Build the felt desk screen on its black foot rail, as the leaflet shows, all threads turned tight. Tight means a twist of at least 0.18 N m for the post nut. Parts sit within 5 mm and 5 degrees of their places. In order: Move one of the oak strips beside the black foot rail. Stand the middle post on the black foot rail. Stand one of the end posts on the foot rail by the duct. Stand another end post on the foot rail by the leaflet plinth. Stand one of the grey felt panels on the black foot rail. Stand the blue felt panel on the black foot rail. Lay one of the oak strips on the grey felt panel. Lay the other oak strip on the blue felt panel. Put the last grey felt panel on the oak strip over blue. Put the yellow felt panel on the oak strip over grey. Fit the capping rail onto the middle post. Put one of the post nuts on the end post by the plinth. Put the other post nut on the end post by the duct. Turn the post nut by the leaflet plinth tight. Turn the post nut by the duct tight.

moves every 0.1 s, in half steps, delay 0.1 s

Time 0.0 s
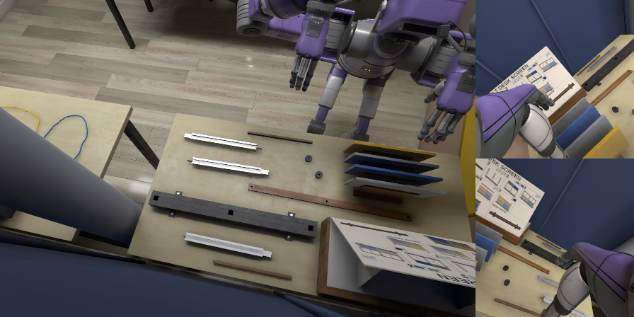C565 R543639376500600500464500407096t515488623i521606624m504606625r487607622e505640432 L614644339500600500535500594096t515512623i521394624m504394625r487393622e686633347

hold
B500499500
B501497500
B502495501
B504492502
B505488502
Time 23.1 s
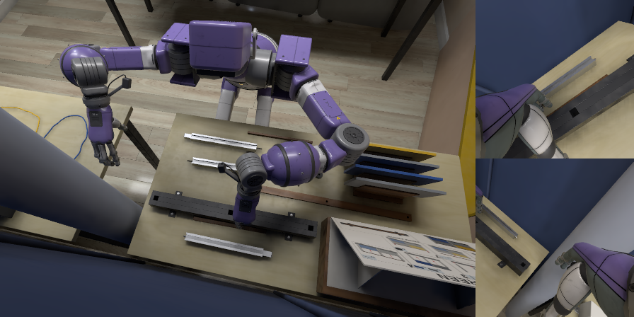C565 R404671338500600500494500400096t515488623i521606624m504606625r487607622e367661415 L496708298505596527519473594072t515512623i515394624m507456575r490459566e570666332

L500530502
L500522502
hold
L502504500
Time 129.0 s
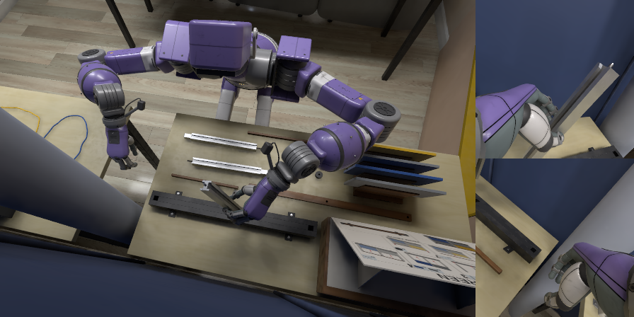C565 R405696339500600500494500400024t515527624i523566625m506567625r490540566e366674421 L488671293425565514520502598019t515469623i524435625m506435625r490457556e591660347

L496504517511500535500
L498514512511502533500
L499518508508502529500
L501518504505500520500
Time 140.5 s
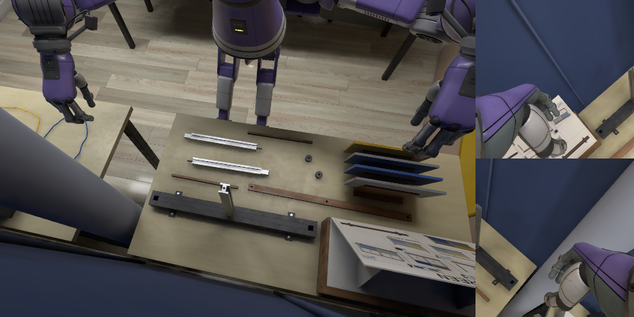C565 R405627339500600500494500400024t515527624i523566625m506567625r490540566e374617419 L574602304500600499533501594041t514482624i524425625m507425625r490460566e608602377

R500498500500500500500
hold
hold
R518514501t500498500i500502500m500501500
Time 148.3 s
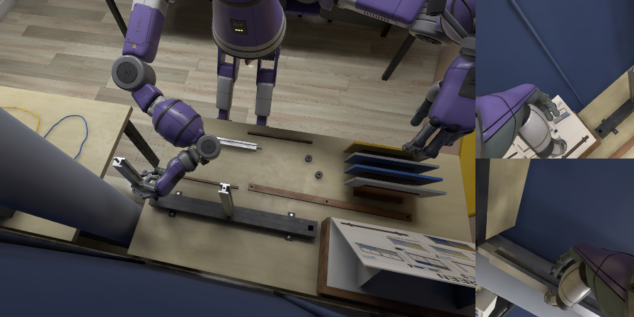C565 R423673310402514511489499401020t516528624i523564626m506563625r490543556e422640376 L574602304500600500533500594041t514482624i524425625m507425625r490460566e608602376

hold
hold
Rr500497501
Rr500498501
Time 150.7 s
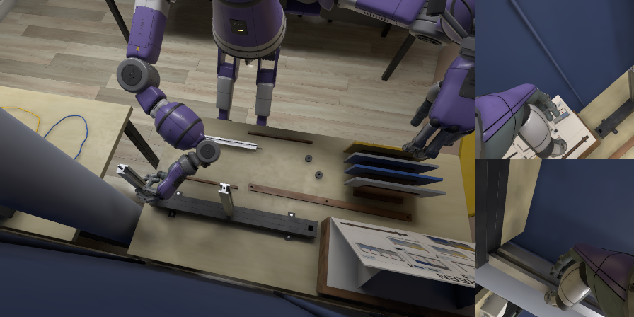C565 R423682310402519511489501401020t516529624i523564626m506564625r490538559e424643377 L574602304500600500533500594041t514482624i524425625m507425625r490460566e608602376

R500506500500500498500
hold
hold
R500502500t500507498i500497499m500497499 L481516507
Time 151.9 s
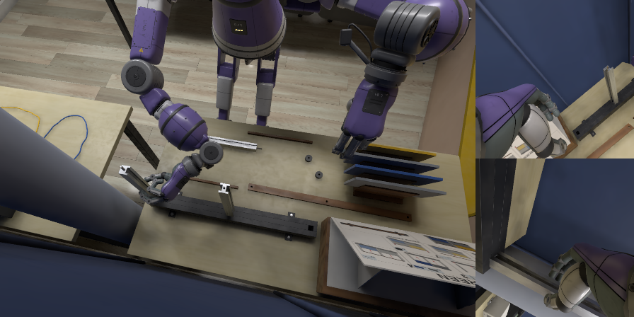C565 R426683309403520511489501401031t515524624i523570626m506569625r490538559e427644377 L549624315500600504531496595041t514482624i524425625m507425625r490460566e609607379

R542494508495500478500r500501504 L422570533504498501500
R527498520492498471500r500502504 L424568533504498501500
R519506536491498465500 L424568533504498501500
R510510545493500463500 L426568535504498501500
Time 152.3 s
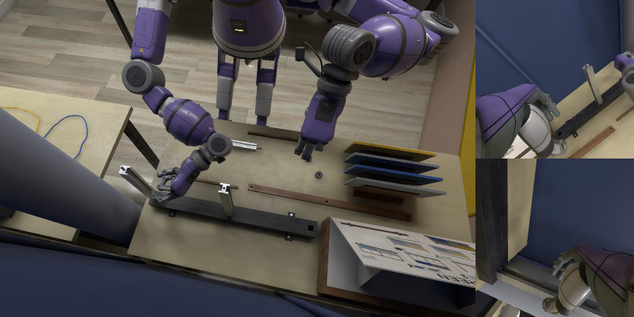C565 R434683312407536509490499401042t515518624i524575626m506575625r490539564e427644377 L532639322499600507530494595041t514482624i524425625m507425625r490460566e605614374

R503512550493502463500 L424572537502498502500
R493508549491504463500 L426572537502498502500
R484504547491506465500 L431570538502498502500
R478500545493508463500e441504543 L429572542503498504500
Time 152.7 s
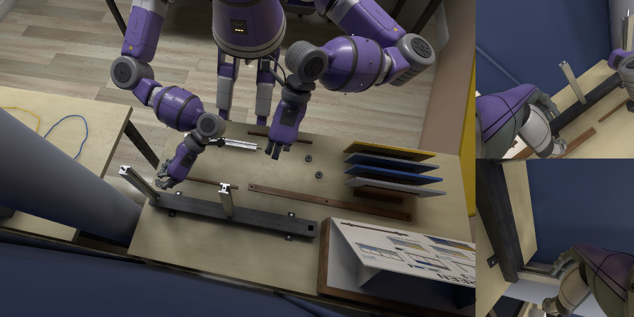C565 R435686322421561507488496401042t515518624i524575626m506575625r490540566e416647385 L517654329497600509528492596041t514482624i524425625m507425625r490460566e597624367

R471496538493510465500 L431570544501498504500
R462492534493510465500 L432574548501498504500
R458494530493510465500 L436572549500496502500e447558495
R453492527491512465500 L439570553498496502500e447556499
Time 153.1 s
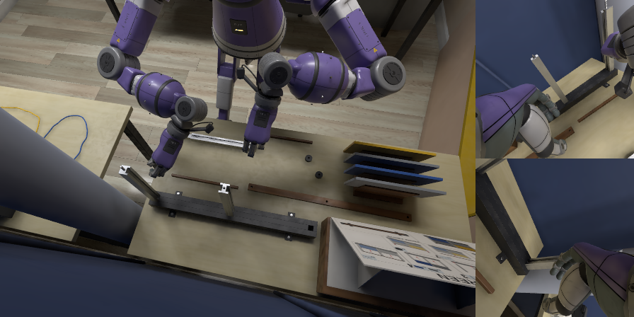C565 R429686330440580508480495402042t515518624i523575626m506575625r490540566e404648394 L502669339495599510527492596042t514482624i524425625m507425625r490460566e586637364

R449492523491512465500 L439570555499498504500
R446494520493510465500 L442570559499498504500
R444494516493510465500 L444570560497498505500
R446496516493510465500 L448570562495496505500
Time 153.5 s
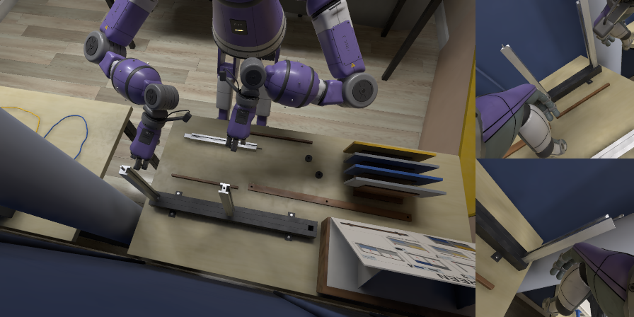C565 R419685335464593506471495404042t515518624i523575626m506575625r490540566e392646407 L489684351492599509525493597042t514482624i524425625m507425625r490460566e575649366

R445494514493510465500 L450576561495496505500
R449494513491510465500e456462561 L457578554495496505500e467544537
R451496513491510467500 L466578545495498505500e477536536
R461496509494508475500 L480566529495498505500e488526530
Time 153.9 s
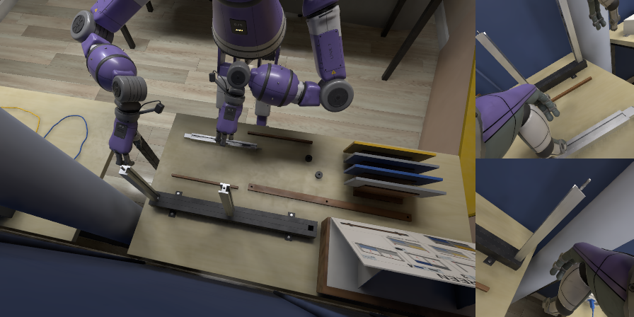C565 R409684338489599502463498407042t515518624i523575626m506575625r490540566e382640421 L479700363489599505522498597042t514482624i524425625m507425625r490460566e566661373

R473498506498506482500 L490552516e497516523
R486498502497502490500 L497528506498498502500e499506510
Le503502504
R500500500500500500500
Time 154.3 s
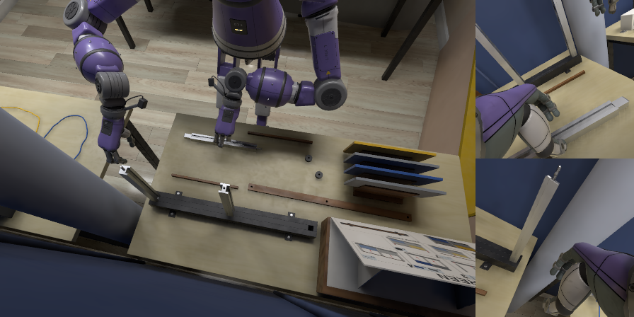C565 R405684339501600500460500408042t515518624i523575626m506575625r490540566e378634428 L477709366487599502521501598042t514482624i524425625m507425625r490460566e564665378

hold
hold
L502514498
L501530496502500500500
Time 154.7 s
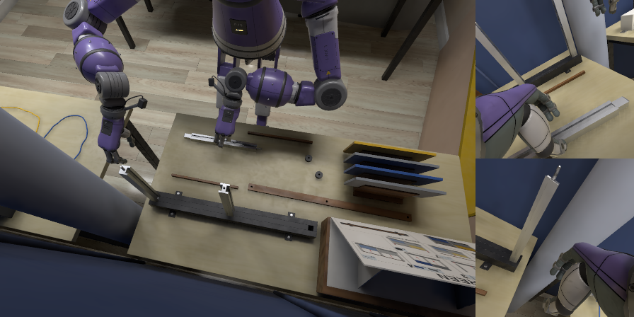C565 R405683339501600500460500408042t515518624i523575626m506575625r490540566e378634428 L477709366486599502521501598042t514482624i524425625m507425625r490460566e564665378

L502538498
L502536498
L500530500
L500526500
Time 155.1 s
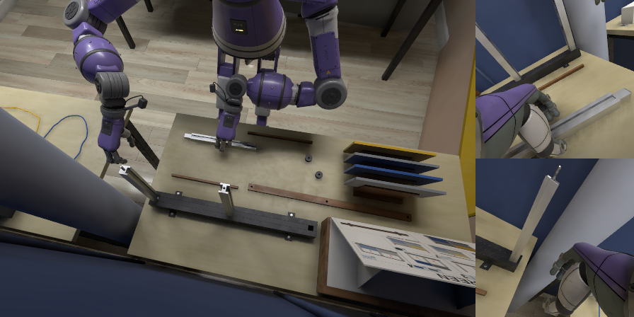C565 R405683339501600500460500408042t515518624i523575626m506575625r490540566e378634428 L477717365487599503521500598042t514482624i524425625m507425625r490460566e565666380

L500514500
hold
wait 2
Lt501495501i500505500m500506500
Lt501489501i500511500m500511500
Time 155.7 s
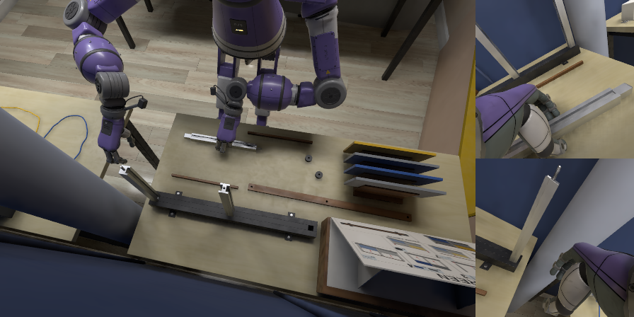C565 R405683339501600500460500408042t515518624i523575626m506575625r490540566e378634428 L477720365487599503521500598042t514482624i524425625m507425625r490460566e565666381

Lt500488500i500511500m500511500
Lt501491498i499504499m500504499
Lt500499500i500501500m500502500
Lt500494498i499504499m499504498
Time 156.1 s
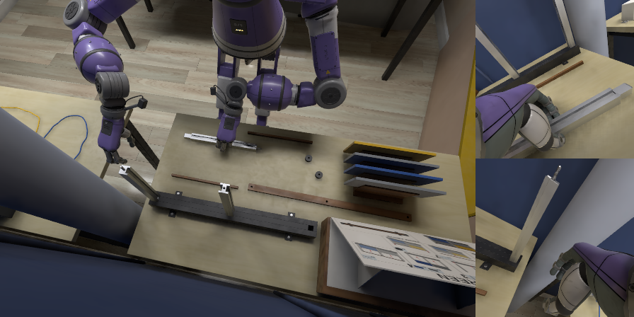C565 R405683339501600500460500408042t515518624i523575626m506575625r490540566e378634428 L477720365487599503521500598022t515471624i524434625m507434625r490460566e565666381

Lt501482495i499511498m499511497r500499498
Lt503470488i498516495m499516493r500500497
L500490500t504469487i498516494
L500474500t503471488i498514495r500500497e500494488
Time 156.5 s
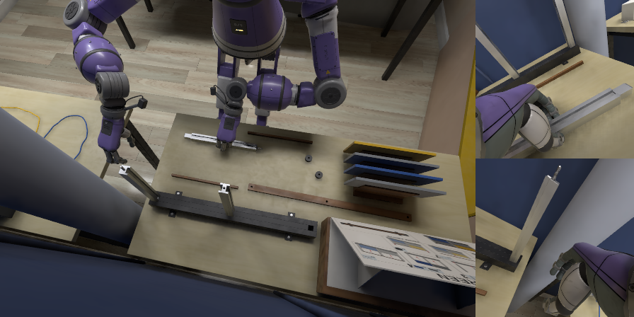C565 R405683339501600500460500408042t515518624i523575626m506575625r490540566e378634428 L477720365487599503521500598018t515470624i524437625m506437625r490460563e565666381

L501458496499500494500t503475491i498513496m499513495r500500497e491492481
L507450489496500482500t502478493i498511497m499511496e476492475
R500500500 L516444471494500473500t502481494i499509497m500509496r500500497
L532444453493500467500t501485496i499508498m500508497
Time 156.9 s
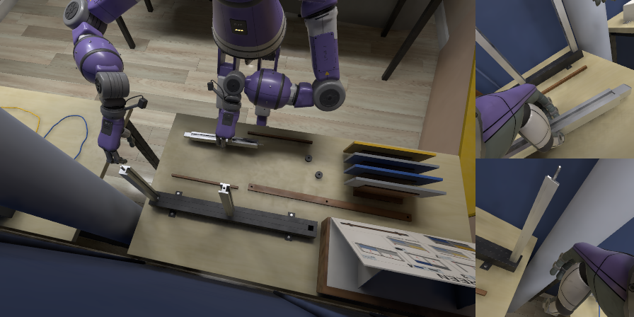C565 R405683339501600500460500408042t515518624i523575626m506575625r490540566e378634428 L479711364495600501521500598018t515470624i523436625m506437625r490460560e563665377

L546444439493500465500t501488497i499506498m500506498r500499497
L555450430491500467500t501489497i499505498m500505498
L558456423492502469500t501490497e514456456
L558460421494502469500t501491498i500504499r500499499e518454457
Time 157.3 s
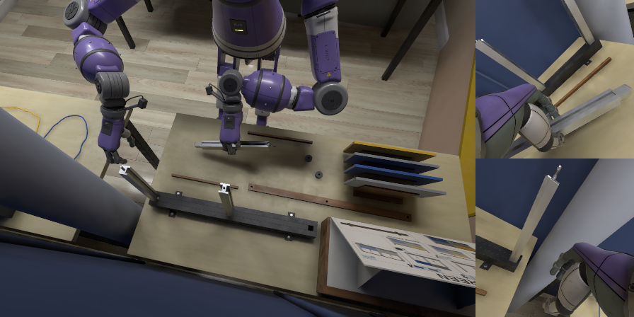C565 R405683339501600500460500408042t515518624i523575626m506575625r490540566e378635428 L490700350519598495521501598019t515471624i523436625m506436625r490459557e561660369

L560462421494502471500t501488497i500506499e519454463
L560464421494502471500t501486496i499507498m499507497r500499499e522456469
L561464419492502471500r500499499e522456471
L562468423492502471500t500487496i499506498m499506498e521458475
